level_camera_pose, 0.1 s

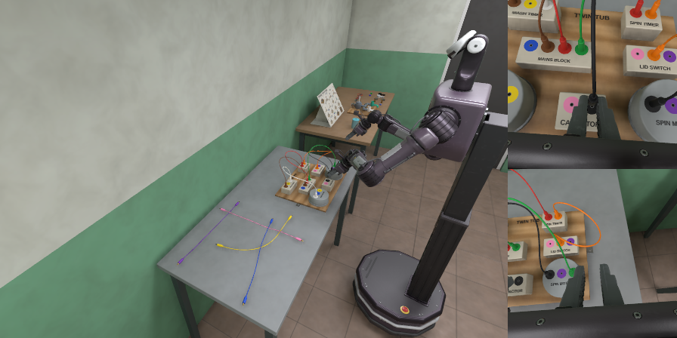R 561 837 1575, -53 79 32, 52 1 85, 19. L 424 989 1395, -53 79 32, 52 0 86, 11. Base. Camera 1095, -2 56 83, 100 4 0
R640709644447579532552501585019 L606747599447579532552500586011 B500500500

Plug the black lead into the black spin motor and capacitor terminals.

L606747599447579532552500586000
